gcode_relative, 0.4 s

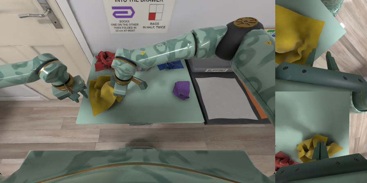R 411 86 828, 0 24 -97, -100 9 2, 2. L 395 275 812, -1 -1 -100, -52 86 -1, 34. Base. Head 0 60. Camera 168 0 1271, 50 0 -87, 0 -100 0

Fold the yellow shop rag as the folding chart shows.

T1 G91 G1 X-0.7 Y-0.9 Z-0.3 A1.2 B0.0 C-0.1 S0.0
T2 G91 G1 X-13.8 Y-12.0 Z-1.3 A0.0 B0.0 C8.8 S34.3
